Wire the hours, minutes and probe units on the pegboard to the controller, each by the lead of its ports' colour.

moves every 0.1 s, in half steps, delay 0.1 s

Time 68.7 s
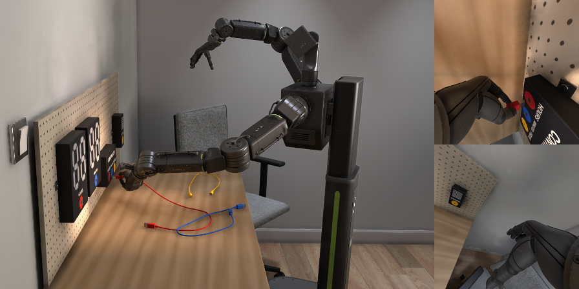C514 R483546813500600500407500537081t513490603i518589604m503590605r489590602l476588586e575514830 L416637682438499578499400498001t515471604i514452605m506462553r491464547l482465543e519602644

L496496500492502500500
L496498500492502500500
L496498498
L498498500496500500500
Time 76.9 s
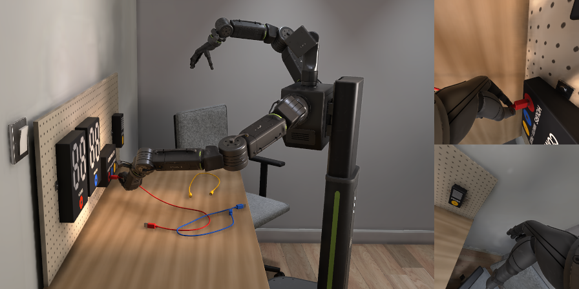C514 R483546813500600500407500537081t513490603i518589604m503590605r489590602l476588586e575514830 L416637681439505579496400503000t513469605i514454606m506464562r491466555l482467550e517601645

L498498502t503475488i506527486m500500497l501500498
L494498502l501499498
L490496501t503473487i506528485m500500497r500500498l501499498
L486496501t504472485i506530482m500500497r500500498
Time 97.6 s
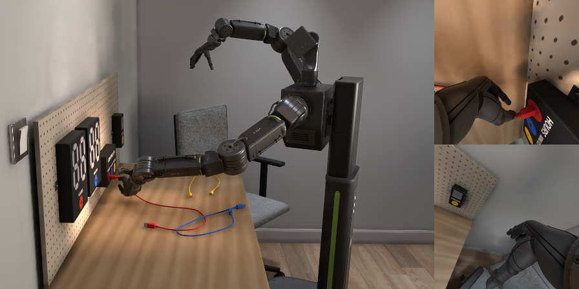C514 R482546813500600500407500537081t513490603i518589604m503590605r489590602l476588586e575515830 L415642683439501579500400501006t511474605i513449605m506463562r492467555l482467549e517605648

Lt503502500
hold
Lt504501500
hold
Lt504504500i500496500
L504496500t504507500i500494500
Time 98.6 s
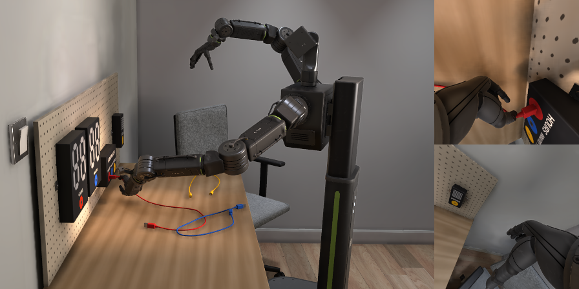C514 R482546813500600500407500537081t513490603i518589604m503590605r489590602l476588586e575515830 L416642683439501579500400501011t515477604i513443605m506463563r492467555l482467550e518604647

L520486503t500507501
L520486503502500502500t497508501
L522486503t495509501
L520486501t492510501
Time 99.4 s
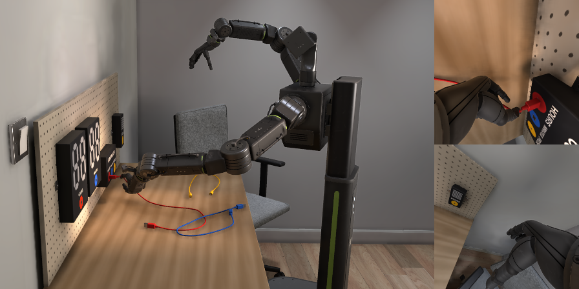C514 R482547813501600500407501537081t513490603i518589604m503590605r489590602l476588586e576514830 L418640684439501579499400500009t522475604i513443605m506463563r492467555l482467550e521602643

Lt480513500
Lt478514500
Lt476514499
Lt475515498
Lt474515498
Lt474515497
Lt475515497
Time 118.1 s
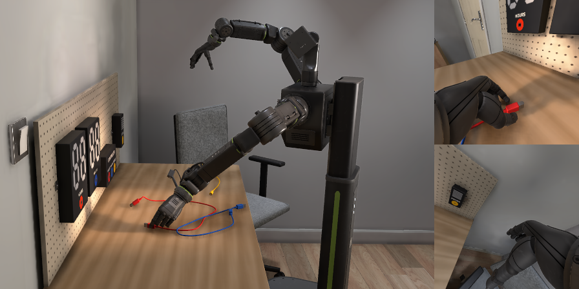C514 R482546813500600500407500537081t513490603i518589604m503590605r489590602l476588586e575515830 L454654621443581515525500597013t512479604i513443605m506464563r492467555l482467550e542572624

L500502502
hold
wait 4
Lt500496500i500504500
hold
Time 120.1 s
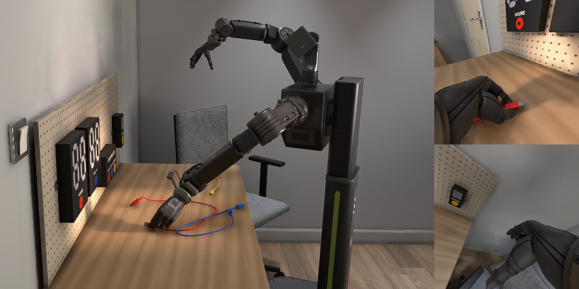C514 R482546813500600500407500537081t513490603i518589604m503590605r489590602l476588586e575515830 L453655621443581514525500597001t513471604i516452605m506463560r492467553l483467548e541573625

L504482500i500516493m500500497r500500498l500500498
L502470500
L502454502t504485495m500500497r500500498l500500498
L502438502
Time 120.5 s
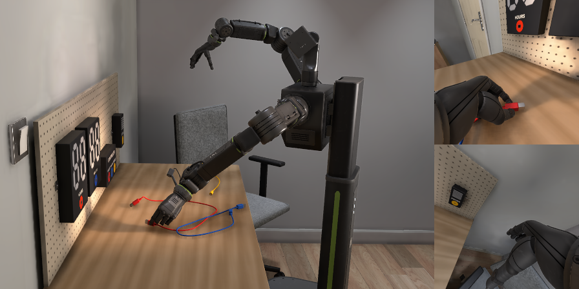C514 R483546813500600500407500537081t513490603i518589604m503590605r489590602l476588586e575515830 L454652621443581514525500597000t511470604i516452605m506463556r492467551l482467546e542572624

L502424502t505485495m500500498r500500498l500499498
L502416502
L502416502e530474494
L502422500t504484494i501515494m500499499r500499499l500499499e530480494
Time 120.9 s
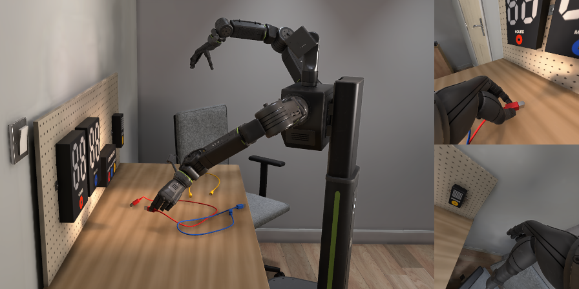C514 R483546813500600500407500537081t513490603i518589604m503590605r489590602l476588586e575515830 L454640621443581514525500597001t513471604i515452605m506463554r492467549l482466544e546567623

L502436502
L502454500
L502470502
L502482500r499499499
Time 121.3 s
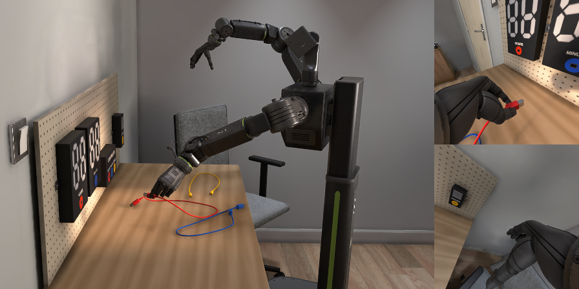C514 R483546813500600500407500537081t513490603i518589604m503590605r489590602l476588586e575515830 L453630621443581514525500597001t515471604i514452605m506462553r492466548l482465543e551564622

L502488500
hold
hold
Lt501485495r500499499
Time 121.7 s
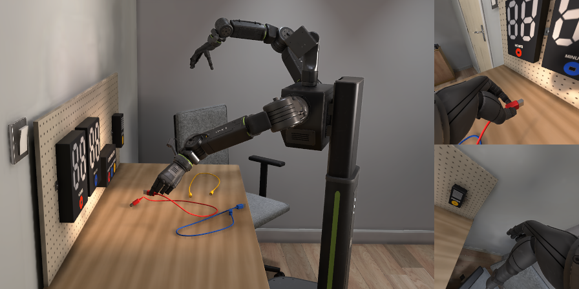C514 R483546813500600500407500537081t513490603i518589604m503590605r489590602l476588586e575515830 L453628621443581514525500597001t515471604i514452605m506462553r491465547l482465543e552563622

hold
hold
B498501499
B494505495
L504498500 B489510489
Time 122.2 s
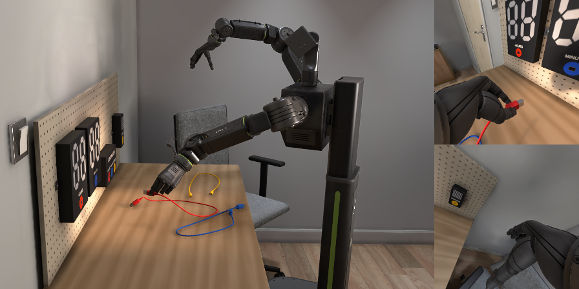C514 R483546813500600500407500537081t513490603i518589604m503590605r489590602l476588586e575515830 L453628621443581514525500597001t515471604i514451605m506462553r491464547l482465543e552563622

L506498498500500500500 B483516482
B476522476
Lt500485494 B470527470
B466532465
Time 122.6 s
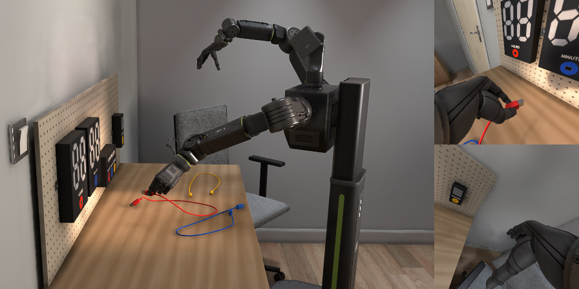C514 R492546810500600500409500542081t513490603i518589604m503590605r489590602l476588586e584515823 L452628620444581518531500595001t515471604i514451605m506462553r491464547l482465543e551563616

B462536460
L500500500 B458540456
B454543453
B451546450
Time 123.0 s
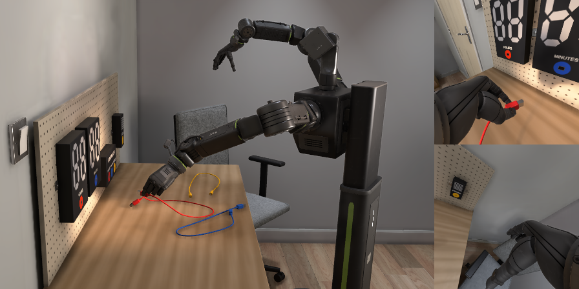C514 R510546802500600500415500553081t513490603i518589604m503590605r489590602l476588586e602515805 L448628618447581524542500591001t514470604i514451605m506462553r491464547l482465543e546563604

B449549447
B448550445
B447551445
B447551445
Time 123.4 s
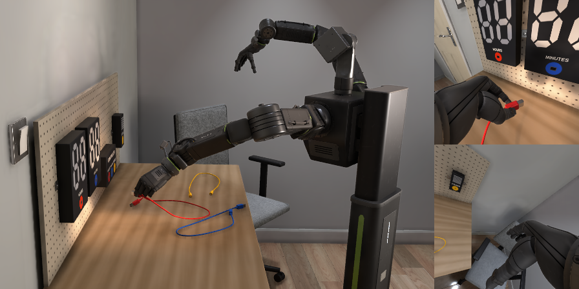C514 R530546790500600500423500564081t513490603i518589604m503590605r489590602l476588586e623515778 L443628617450581531554500584001t514470604i514451605m506462553r491464547l482465543e537563587

B447551445
B449549446
B451547448
B453545451
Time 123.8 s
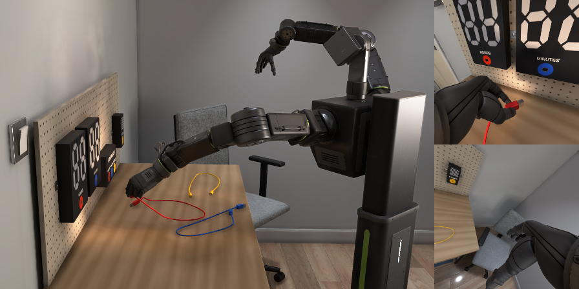C514 R553546771500600500436500577081t513490603i518589604m503590605r489590602l476588586e641515746 L437628616457581540568500573001t514470604i514451605m506462553r491464547l482465543e525563572

B456542455
B460537459
B464533463
B469529468
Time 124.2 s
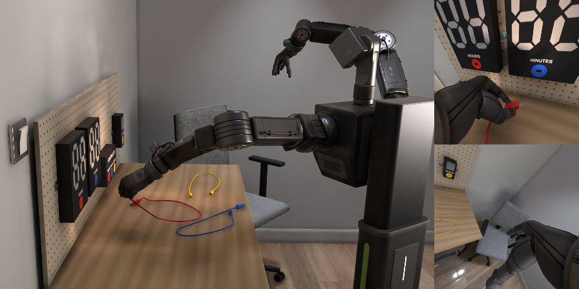C514 R568546754500600500446500584081t513490603i518589604m503590605r489590602l476588586e652515718 L432628616462581545577500564001t514470604i514451605m506462553r491464547l482465543e514563561

B474524474
B480518480
B486512486
B492507492
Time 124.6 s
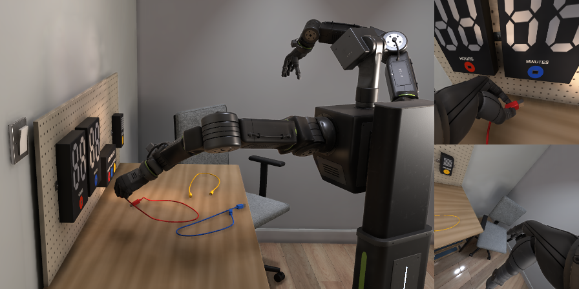C514 R575546744500600500452500588081t513490603i518589604m503590605r489590602l476588586e657515700 L429628616466581548581500558001t514470604i514451605m506462553r491464547l482465543e506563554

hold
hold
hold
hold
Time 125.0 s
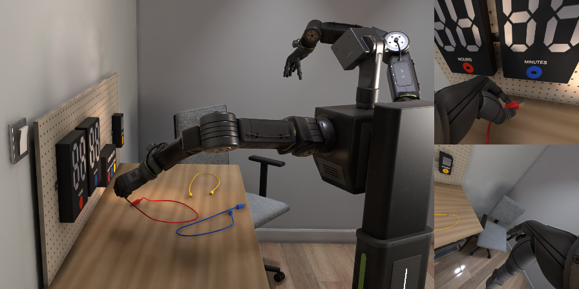C514 R576546744500600500453500588081t513490603i518589604m503590605r489590602l476588586e657515697 L429628616466581548582500558001t514470604i514451605m506462553r491464547l482465543e505563553

hold
hold
hold
hold
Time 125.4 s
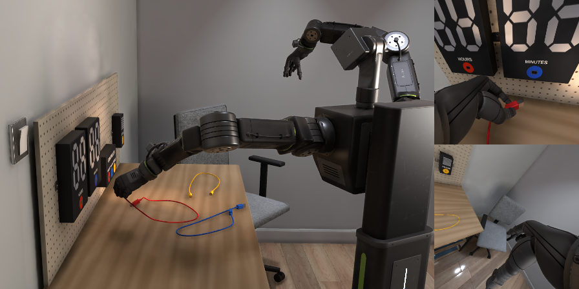C514 R575546743500600500453500588081t513490603i518589604m503590605r489590602l476588586e657515697 L429628616466581548582500558001t514470604i514451605m506462553r491464547l482465543e505563553

L502488498504496494500
L502480494509490487500
L505472486515484479500t500486494i503516493
L507472480520480473500
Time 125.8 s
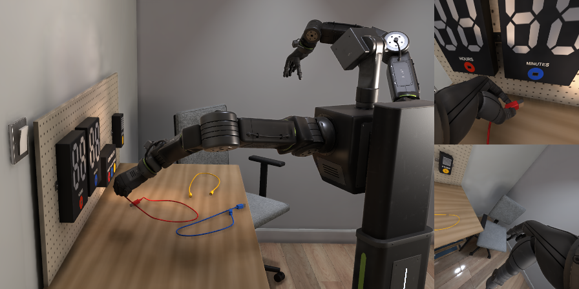C514 R575546744500600500453500588081t513490603i518589604m503590605r489590602l476588586e657515697 L429627616467581549580497560001t514470604i514451605m506462553r491464547l482465543e505562553

L507474476524478471500
L508478472526476472500
L508482470526476472500t506486495i496515493
L510484467528476472500
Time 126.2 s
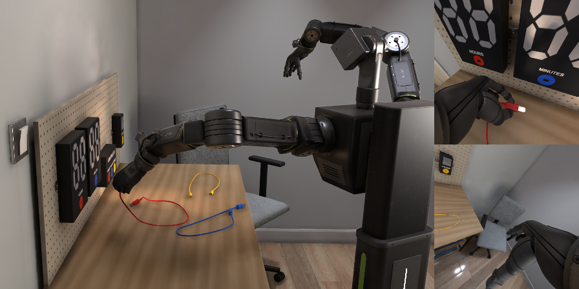C514 R576546744500600500453500588081t513490603i518589604m503590605r489590602l476588586e657515697 L430622612474578557568473568000t509469603i521453605m506462553r491464547l482465543e508560551

L510488467530478474500t509487496i497516493
L510490465530476476500i501515494
L508492462530476476500
L508492462532476476500
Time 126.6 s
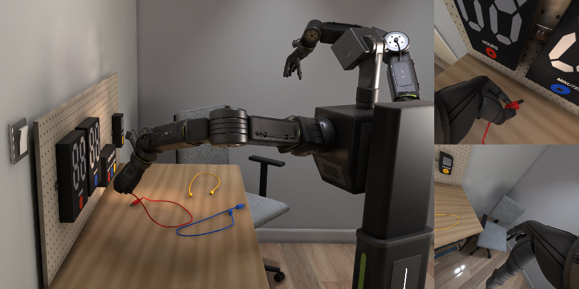C514 R576546743500600500453500588081t513490603i518589604m503590605r489590602l476588586e657515697 L432620606477571566552451570002t515471604i515452605m506462553r491464547l482465543e511559548

L508496462533476478500t501484494
L508496462533476480500
L506498462533476482500
L506498462535476484500
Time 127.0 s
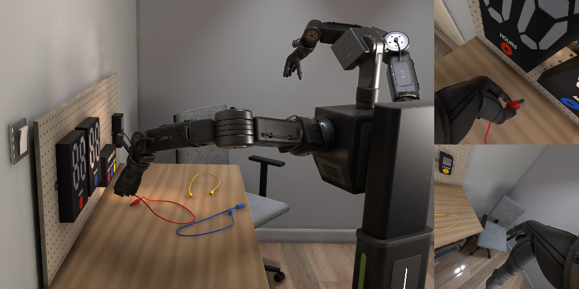C514 R576546744500600500453500588081t513490603i518589604m503590605r489590602l476588586e657515697 L433620600476560576534432565001t515471604i516452605m506462553r491464547l482465543e514559544

L506500462535476486500
L506502460535476486500
L504502460535476486500
L502502460537474488500
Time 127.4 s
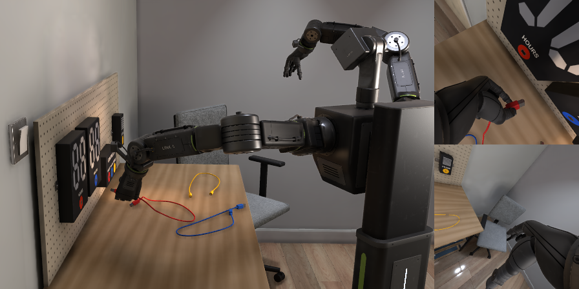C514 R576546744500600500453500588081t513490603i518589604m503590605r489590602l476588586e657515697 L433619595469547583521419554001t515471604i516452605m506462553r491464547l482465543e518561540

L500504462537474490500
L498504462537474492500
L496504462536476494500
L494504462538476496500
